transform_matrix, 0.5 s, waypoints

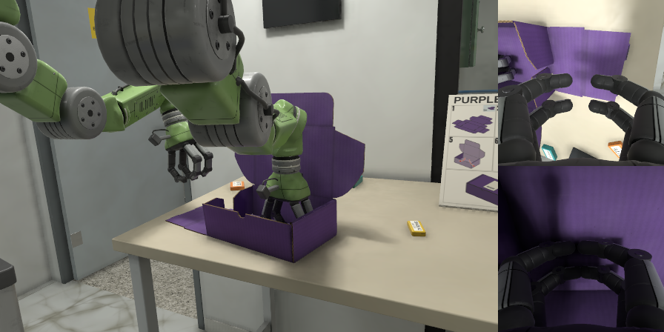R 506 -40 0, -1 0 -100, 4 100 0, 2, tips 18 -14 130, 18 4 129, -18 6 130, -18 -6 130. L 497 229 99, 0 -33 -94, 6 94 -33, 20, tips 18 18 130, 18 -18 131, -18 -18 131, -18 18 130. Base. Camera -179 -495 352, 76 61 -22, 62 -78 -6
right matrix: -0.999 0.040 -0.012 0.506 0.040 0.999 0.001 -0.040 0.012 0.001 -1.000 0.000; gripper: 0.002; thumb: 0.018 -0.014 0.130; index: 0.018 0.004 0.129; middle: -0.018 0.006 0.130; ring: -0.018 -0.006 0.130
left matrix: -0.998 0.060 -0.003 0.497 0.058 0.942 -0.330 0.229 -0.017 -0.330 -0.944 0.099; gripper: 0.020; thumb: 0.018 0.018 0.130; index: 0.018 -0.018 0.131; middle: -0.018 -0.018 0.131; ring: -0.018 0.018 0.130
base: 0.000 0.000 0.000

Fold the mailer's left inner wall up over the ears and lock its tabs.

right matrix: -0.999 0.040 -0.006 0.504 0.040 0.999 0.003 -0.041 0.006 0.003 -1.000 -0.019; gripper: 0.000; thumb: 0.018 -0.008 0.130; index: 0.018 0.004 0.130; middle: -0.018 0.004 0.130; ring: -0.018 -0.004 0.130
left matrix: -0.999 0.044 -0.009 0.501 0.045 0.965 -0.257 0.274 -0.003 -0.257 -0.966 0.020; ring: -0.018 0.018 0.131
